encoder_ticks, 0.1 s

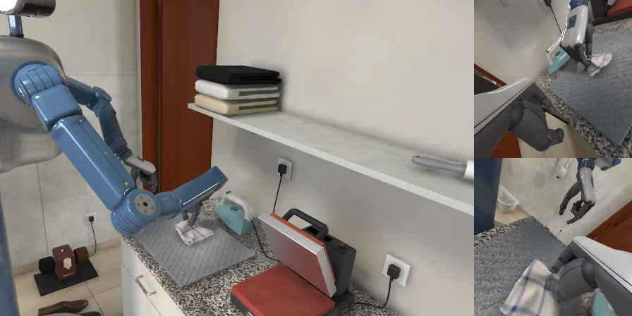R joints 21 42 -32 92 82 -80 -78, 597 -279 69, 0 0 -100, -15 99 0, 0, tips 22 56 175, 23 78 177, 9 64 89, -14 61 79, -31 59 72. L joints 66 30 -111 125 -164 76 -88, 504 -12 125, -1 1 -100, -94 33 1, 24, tips 21 -35 177, 21 -98 178, 9 -62 105, -14 -57 93, -30 -56 84. Torso joints 653. Camera -137 -1450 862, 61 72 -33, 78 -62 7
2289,2527,1681,3089,2984,1138,1162,0,22,56,175,23,78,177,9,64,89,-14,61,79,-31,59,72,2802,2394,790,3465,179,2907,1048,24,21,-35,177,21,-98,178,9,-62,105,-14,-57,93,-30,-56,84,653

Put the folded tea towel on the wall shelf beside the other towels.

2299,2540,1689,3110,2998,1120,1182,0,23,65,173,24,69,174,9,64,90,-15,61,79,-30,59,73,2802,2394,790,3465,179,2907,1048,23,21,-35,177,21,-98,178,9,-62,105,-14,-57,94,-30,-56,84,653
